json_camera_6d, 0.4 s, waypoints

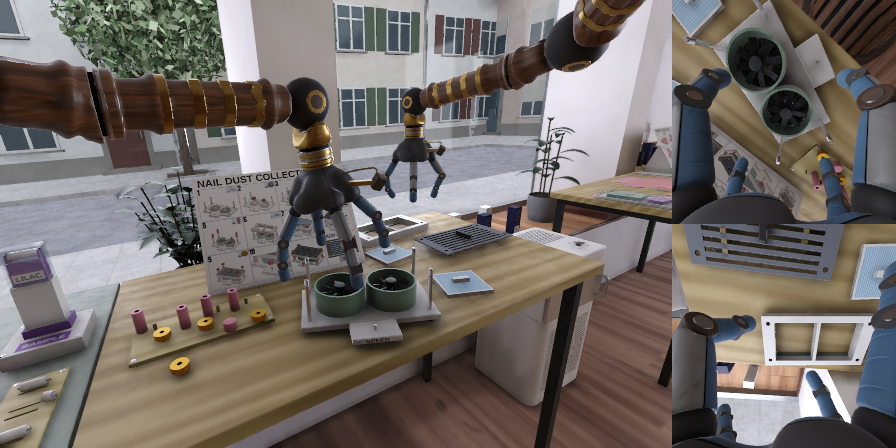R 255 -103 1058, 6 95 31, -97 -2 22, 111, tips 0 -65 179, 146 0 158, 0 66 179, -146 0 158. L 0 63 623, 18 92 35, 33 27 -90, 189, tips 0 104 179, 104 0 179, 0 -104 179, -104 0 179. Base. Camera 378, -6 -95 -31
{"right": {"position": [0.255, -0.103, 1.058], "rotation": [-0.219, 0.313, -0.924, -0.974, -0.016, 0.225], "gripper": 0.111, "thumb": [0.000, -0.065, 0.179], "index": [0.146, 0.000, 0.158], "middle": [0.000, 0.066, 0.179], "ring": [-0.146, 0.000, 0.158]}, "left": {"position": [0.000, 0.063, 0.623], "rotation": [0.927, -0.278, 0.251, 0.327, 0.275, -0.904], "gripper": 0.189, "thumb": [0.000, 0.104, 0.179], "index": [0.104, 0.000, 0.179], "middle": [0.000, -0.104, 0.179], "ring": [-0.104, 0.000, 0.179]}, "base": [0.000, 0.000, 0.000]}

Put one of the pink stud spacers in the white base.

{"right": {"position": [0.255, -0.103, 1.058], "rotation": [-0.219, 0.313, -0.924, -0.974, -0.016, 0.225], "gripper": 0.112, "thumb": [0.000, -0.065, 0.179], "index": [0.146, 0.000, 0.157], "middle": [0.000, 0.066, 0.179], "ring": [-0.146, 0.000, 0.158]}, "left": {"position": [-0.035, 0.053, 0.622], "rotation": [0.957, -0.229, 0.177, 0.241, 0.291, -0.926], "gripper": 0.160, "thumb": [0.000, 0.092, 0.179], "index": [0.086, 0.000, 0.179], "middle": [0.000, -0.086, 0.179], "ring": [-0.086, 0.000, 0.179]}, "base": [0.000, 0.000, 0.000]}
